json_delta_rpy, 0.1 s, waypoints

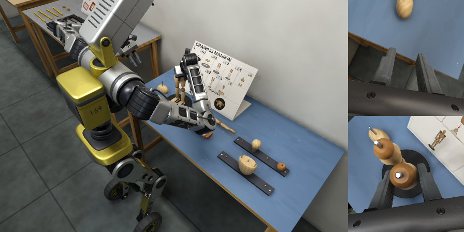R 449 15 203, 25 48 -84, 89 -46 0, 35. L 383 352 155, 16 -56 -82, -97 -26 -1, 31. Base. Camera -257 -738 979, 45 53 -72, 75 -66 -1

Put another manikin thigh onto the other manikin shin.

{"right": {"position": {"x": 2.5, "y": 2.8, "z": -5.7}, "rotation": {"roll": -0.4, "pitch": 0.0, "yaw": 0.0}, "grip": 0.23}, "left": {"position": {"x": 0.0, "y": -1.0, "z": 0.1}, "rotation": {"roll": 0.1, "pitch": 0.1, "yaw": -0.6}, "grip": 0.29}, "base": {"forward": -0.1, "left": 0.0, "turn_left": 0.0}}
